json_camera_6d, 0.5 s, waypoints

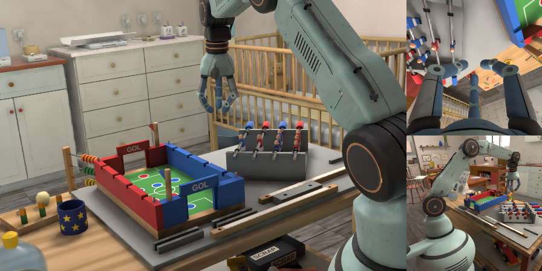R 40 -79 1308, 3 92 38, -82 -20 54, 27, tips 0 -22 146, 19 11 146, -18 11 147. Base. Camera 489, -7 -95 -29
{"arm": {"position": [0.040, -0.079, 1.308], "rotation": [-0.576, 0.327, -0.749, -0.817, -0.200, 0.541], "gripper": 0.027, "thumb": [0.000, -0.022, 0.146], "index": [0.019, 0.011, 0.146], "middle": [-0.018, 0.011, 0.147]}, "base": [0.000, 0.000, 0.000]}

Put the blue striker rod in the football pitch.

{"arm": {"position": [0.193, -0.064, 1.328], "rotation": [-0.253, 0.377, -0.891, -0.964, -0.022, 0.265], "gripper": 0.028, "thumb": [0.000, -0.022, 0.146], "index": [0.019, 0.010, 0.146], "middle": [-0.018, 0.011, 0.146]}, "base": [0.000, 0.000, 0.000]}
